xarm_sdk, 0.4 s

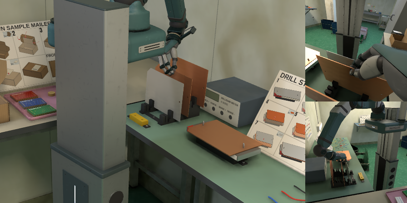R 453 147 185, -13 -54 -83, -98 17 4, 0, tips 15 43 124, 22 53 125, 4 54 125. Base. Camera -1028 -1142 849, 67 63 -38, 70 -72 5
arm.set_servo_cartesian([453.3, 146.5, 185.5, 177.0, -33.5, -98.2])
arm.set_gripper_position(0)
arm.move_thumb(15.2, 42.7, 123.9)
arm.move_index(22.2, 53.0, 124.9)
arm.move_middle(4.3, 53.6, 125.0)
base.move(0.0, 0.0, 0.0)

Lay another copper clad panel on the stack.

arm.set_servo_cartesian([454.8, 144.1, 230.3, 177.3, -33.1, -98.4])
arm.move_thumb(18.9, 70.8, 109.6)
arm.move_index(19.2, 34.5, 115.9)
arm.move_middle(4.8, 43.7, 120.2)
base.move(-0.1, 0.0, 0.0)
